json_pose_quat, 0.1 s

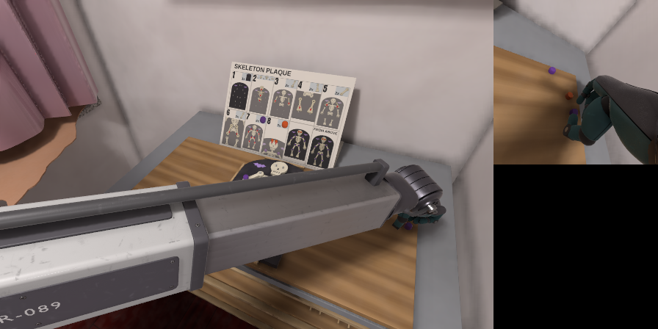R 852 -272 800, -1 0 -100, 99 -16 -1, 8, tips 18 28 104, 18 68 105, 6 36 86, -9 32 78, -18 32 70. Base. Camera 296 -323 1382, 49 57 -66, 72 -69 -6
{"arm": {"position": [0.852, -0.272, 0.800], "rotation": [0.004, -0.762, -0.647, 0.002], "gripper": 0.008, "thumb": [0.018, 0.028, 0.104], "index": [0.018, 0.068, 0.105], "middle": [0.006, 0.036, 0.086], "ring": [-0.009, 0.032, 0.078], "little": [-0.018, 0.032, 0.070]}, "base": [0.000, 0.000, 0.000]}

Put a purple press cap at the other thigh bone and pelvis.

{"arm": {"position": [0.855, -0.283, 0.795], "rotation": [0.004, -0.765, -0.644, 0.001], "gripper": 0.009, "thumb": [0.018, 0.028, 0.103], "index": [0.018, 0.067, 0.105], "middle": [0.006, 0.037, 0.086], "ring": [-0.009, 0.031, 0.078], "little": [-0.018, 0.032, 0.071]}}
